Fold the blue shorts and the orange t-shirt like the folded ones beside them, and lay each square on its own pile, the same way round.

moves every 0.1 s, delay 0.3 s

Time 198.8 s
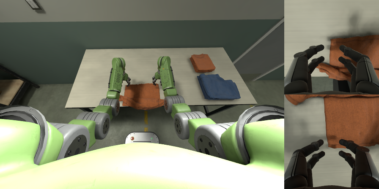C563 R536684374499600499400499502040t519472647i518528647m482528647r482472647e543625297 L458684371500600500600500498040t518528647i518472647m482472647r482528647e452628294 E500563

hold
hold
R501501499 L500501499
R501506498 L501506498
R502512498501500499500 L502512497
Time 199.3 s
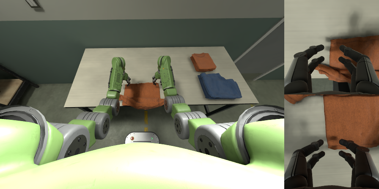C563 R536683374499600499400499502040t519472647i518528647m482528647r482472647e543625297 L458683372500600500600500498040t518528647i518472647m482472647r482528647e452628295 E500563

R502516498 L502516497
R502516498 L502517497
R502516498 L502516497
R502514499 L502514497
R501509498 L502509498
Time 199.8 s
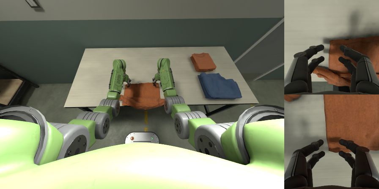C563 R537690374500600500400500501040t519472647i518528647m482528647r482472647e543626296 L458690371500600500600500498040t518528647i518472647m482472647r482528647e452629294 E500563

hold
hold
R500499499
hold
hold
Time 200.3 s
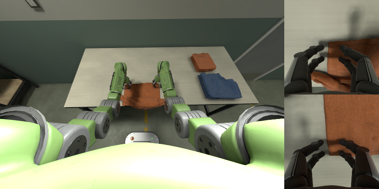C563 R537694373500600500400500502040t519472647i518528647m482528647r482472647e543626296 L459694370500600500600500498040t518528647i518472647m482472647r482528647e453629293 E500563

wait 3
R500500499500500501500 L500499499500500498500
R501502499500500503500 L499501499500500496500
R501503499500500503500 L499502499500500496500
R500504498500500502500 L499502499
R500503498 L500502499
R500503499 L500502499
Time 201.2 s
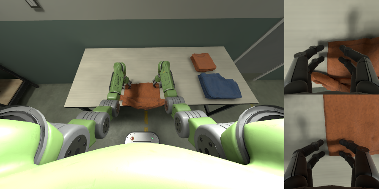C563 R538695374497600500400497502040t519472647i518528647m482528647r482472647e544626296 L459694371504600500600496498040t518528647i518472647m482472647r482528647e452629293 E500563

R500503499 L500502499
R500504498r500499500 L500502499
L501503499
L501503499
hold
